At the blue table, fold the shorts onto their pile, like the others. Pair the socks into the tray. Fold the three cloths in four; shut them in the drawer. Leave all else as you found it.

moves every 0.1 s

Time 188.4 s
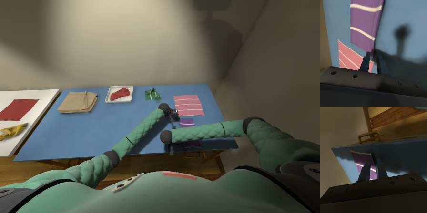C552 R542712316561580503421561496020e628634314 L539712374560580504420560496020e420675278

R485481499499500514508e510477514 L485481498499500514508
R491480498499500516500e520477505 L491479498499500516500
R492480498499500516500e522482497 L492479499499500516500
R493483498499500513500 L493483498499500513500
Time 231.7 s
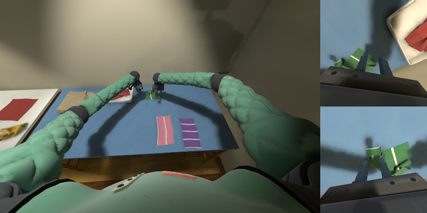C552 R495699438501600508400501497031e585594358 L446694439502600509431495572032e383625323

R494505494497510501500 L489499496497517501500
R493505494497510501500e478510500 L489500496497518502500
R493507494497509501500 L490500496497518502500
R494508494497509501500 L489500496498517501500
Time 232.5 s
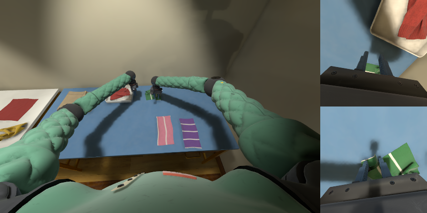C552 R490709435501600500402501521031e577601356 L436695437501600501476500597032e378620324

L498498499499506501500
R501500499
hold
L501499498
hold
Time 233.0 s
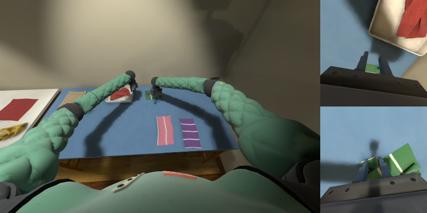C552 R490710435500600500402500520031e576602356 L436695437500600500479500598032e378620324

hold
R501497499 L502498498
L502497498
hold
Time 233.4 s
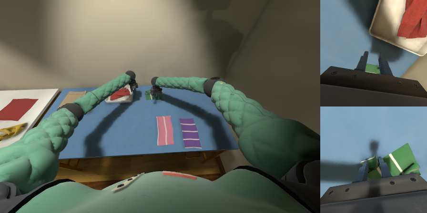C552 R490709435500600500402500520031e577602356 L436695437500600500479500598032e378620324

hold
hold
R501500498500498500500
R501502498500496500500
R502505498500493500500
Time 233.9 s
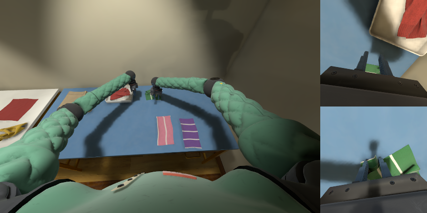C552 R490710435501600500401501516031e576602356 L436695437500600500479500598032e378620324

R502507499500491500500
R502508499500492500500
R501507499501494500500e483507499
R501507498e483507499
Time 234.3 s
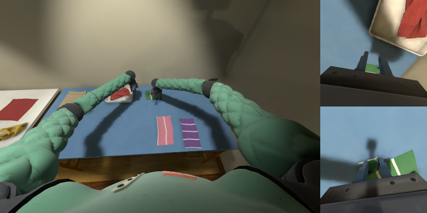C552 R490714435501600500400501506031e575603356 L436695437500600500479500598032e378619324

R501507498500499500500
R502506499
R502504499
hold
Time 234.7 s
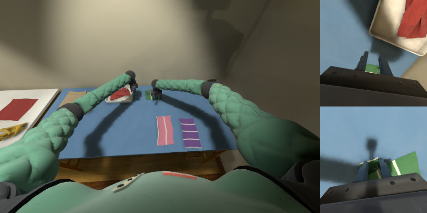C552 R491716435501600500400501505031e574605356 L436695437500600500479500598032e378620324

hold
hold
hold
R502502498500500501493
R502502498500500501490
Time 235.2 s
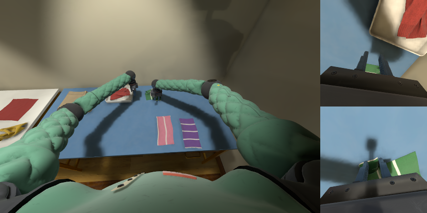C552 R491716435501600500400501505022e574605356 L436695437500600500479500598032e378620324

R503502499500500500490
R502502499500500500490
hold
R502502498499500501496
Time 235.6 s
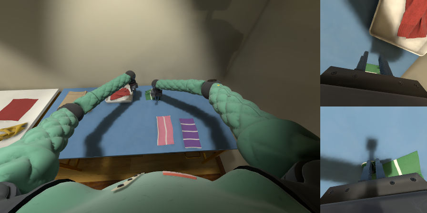C552 R491716435501600500400501505007e574605356 L436695437500600500479500598032e378620325

hold
R503502498500500500495
hold
R503502498
hold
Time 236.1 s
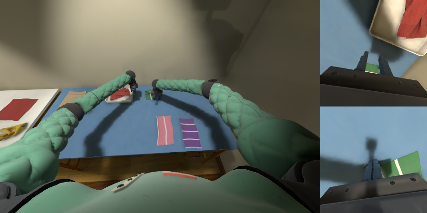C552 R491716435501600500400501505002e574605356 L436695437500600500479500598032e378620324

hold
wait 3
R504499497500497500500 L504499499
R505495496500492500500 L506500500
R505490495500488500500 L509501500
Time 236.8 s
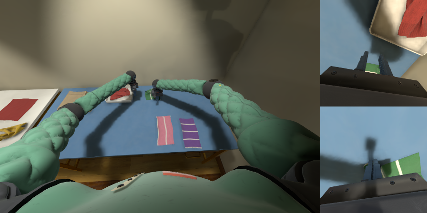C552 R492716435500600500400500499002e576604355 L437695437500600500479500598032e379620325

R504485494500484500500 L511502500
R505485495500483500500 L512502500
R506486496500483500500e497495502 L511502500
R507489496499482500500e496496502 L511502500
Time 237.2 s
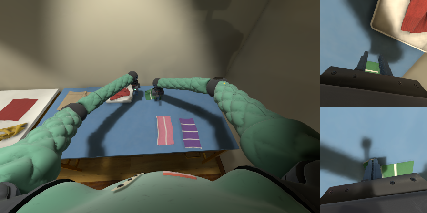C552 R494711433500600500402501479002e581600356 L441697437500600500479500598032e382621325

R507491497499482500500e496499501 L512503501
R508494498500482500500e496502500 L512503501
R509493500500482500500e496501500 L511502501
R510494499500483500500e496501500 L512502501
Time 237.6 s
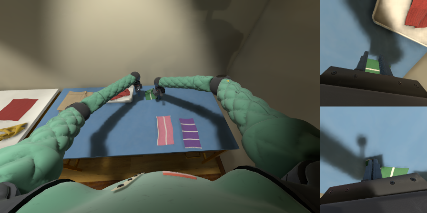C552 R496708432500600500412500453002e584598356 L445699438500600500479500598032e386622327

R509495499500483500500 L512502501
R509496499500482500500 L511502501
R509497499500482500500 L510503500
R509497499500482500500 L512503500
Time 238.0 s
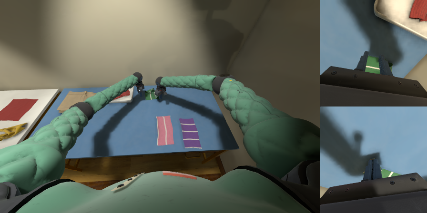C552 R501707432500600500429500429002e587596356 L450701439500600500479500598032e390622328

R509496500500483500500 L512502501
R509497500500483500500e494501501 L511502501
R509497500500483500500 L510502501
R509496499500482500500 L511503501
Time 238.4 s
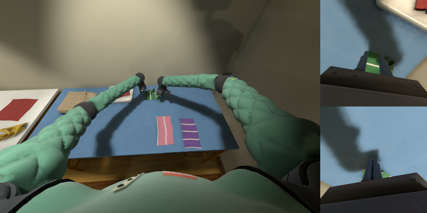C552 R504706433500600500450500413002e590594356 L455702440500600500479500598032e394623330

R509496499500482500500 L511503501e522497510
R509496500500482500500 L511503500
R509496500500483500500 L510502501
R509496500500483500500 L511502501
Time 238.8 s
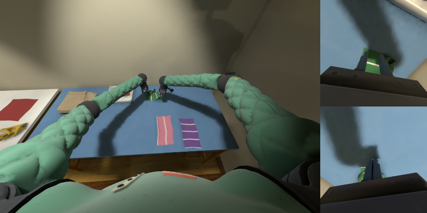C552 R508705433500600500475500403002e593594356 L459705441500600500479500598032e398623331

R508497500500483500500 L511502501
R507497500500486500500e493502501 L509502500
R505497499500490500500 L505500500
R503497499 L503499499
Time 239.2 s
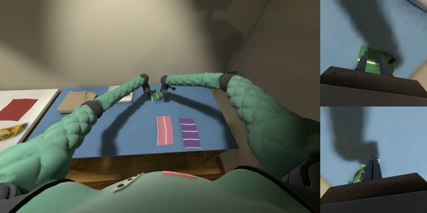C552 R511705433500600500493500400002e595592356 L463706441500600500479500598032e401623332

R501499498500498500500
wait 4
R499498498 L499498499
hold
hold
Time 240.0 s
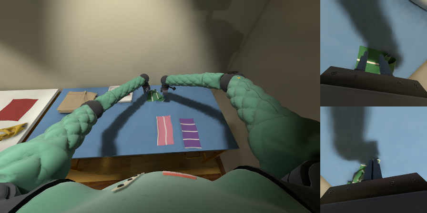C552 R511705433500600500497500400002e595592356 L463706441500600500479500598032e401623332

hold
L501500497
L502502495500501500497
L503505493500502500500
L504506492500503500500
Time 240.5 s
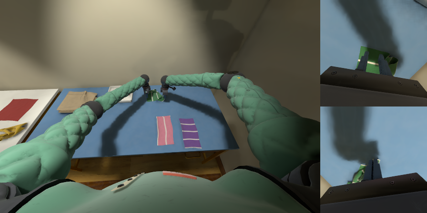C552 R511705433500600500497500400002e595592356 L464707440500600500480500598029e401624332

L505507491500503500500
L506508491500503500500
L505509492500503500500
L503509493
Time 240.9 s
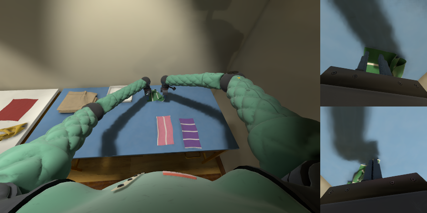C552 R511705433500600500497500400002e595592356 L466711437500600500484500599029e402627330

L502510496
L501511497
L500508498
L499506498
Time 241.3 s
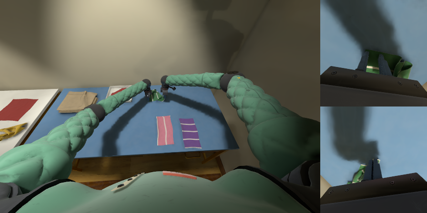C552 R511705433500600500497500400002e595592356 L467716436500600500485500599029e403628330

hold
L499502499500501500500
hold
L499502498500500500500
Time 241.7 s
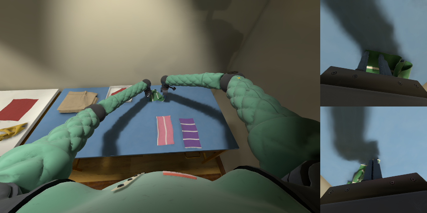C552 R511705434500600500497500400002e595592356 L467716436500600500486500599029e404628330

hold
hold
L499502498500500500494
hold
hold
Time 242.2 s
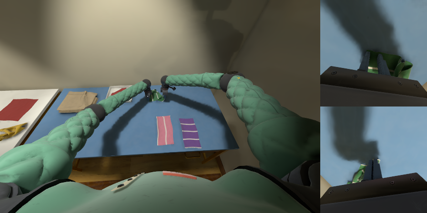C552 R511705434500600500497500400002e595592356 L467716436500600500486500599023e403628330

hold
L499502498500500500494
hold
L499502498500500500495
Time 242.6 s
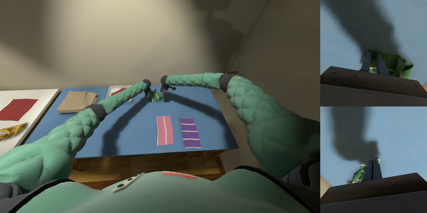C552 R511705434500600500497500400002e595592356 L467716436500600500486500599012e403628330

hold
L499502498500500500497
hold
L499502498500500500497
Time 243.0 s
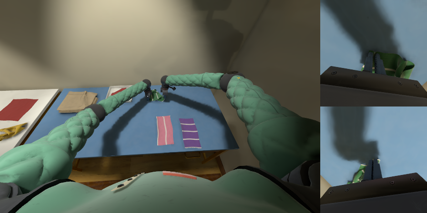C552 R511705434500600500497500400002e595592356 L467716436500600501486499599003e403628330

hold
hold
hold
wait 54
R500494499 L498494497
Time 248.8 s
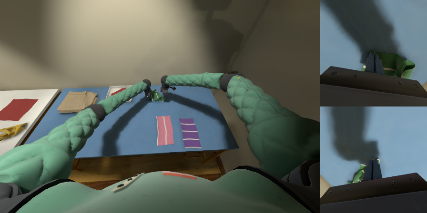C552 R511704433500600500497500400002e595592356 L467716436500600501486499599003e403628330

R500488499501499500500 L496485496501500500500
R500481499502499500500 L494471496502501500500
R500476499503498500500 L493462495503502500500e486488503
R501472499503498500500 L493458495503502500500e485486503
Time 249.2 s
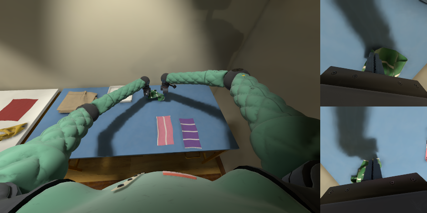C552 R511698433500600502498502400002e599588355 L465706434499600503488497599003e395626328

R501472499503498500500 L493459495503502500500e487488503
R500468499503498500500 L493460496503502500500e488489502
R499462500504498500500 L491461496503502500500e487488502
R499460498505498500500 L490462495503502500500
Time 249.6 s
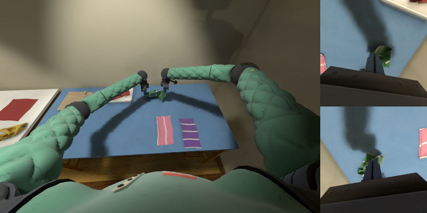C552 R511682434500600509501509400002e604580356 L461687433499600509491491599003e385620328

R497460496505498500500e503482503 L489461494503501500500
R496463496504498500500e499483504 L487460493504501500500
R496469496503499500500 L486462492504501500500
R496474496503499500500 L485462493503501501500
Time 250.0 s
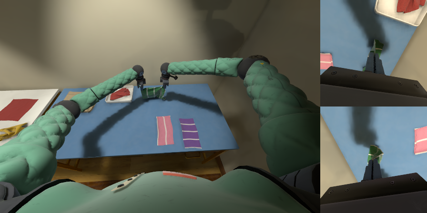C552 R510670432499599514503514401002e609571356 L457673431500599514492486599003e375615325

R496475497503499500500 L485462493503501501500
R497472496503499500500 L485463493503501500500
R497467495503499500500e498486503 L484464493503501501500
R496463493504500499500 L483462492504500501500
